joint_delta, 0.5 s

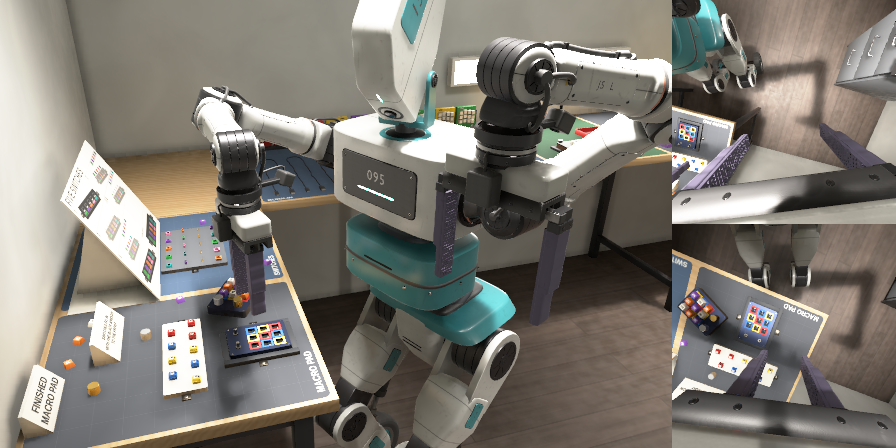R joints 114 7 -98 78 -65 91 -100, 453 13 972, -1 0 -100, 19 98 0, 61. L joints 3 135 16 94 137 -101 14, 343 398 1126, 0 0 -100, 0 100 0, 128. Torso joints 267. Base. Camera 857 723 1492, -58 -69 -43, -76 65 -1

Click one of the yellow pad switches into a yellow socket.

R392500414353435424459449 L500500500499500499499500 B500500500
